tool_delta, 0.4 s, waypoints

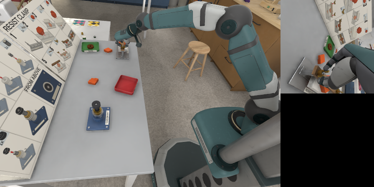R -55 452 763, 6 88 48, -99 0 11, 10, tips 14 28 125, 16 63 126, 6 43 74. Base. Camera 539, 9 75 65, 99 -11 0

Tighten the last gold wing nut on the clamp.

R499501500508518518497t503503499i500500500m500500499 B500500500
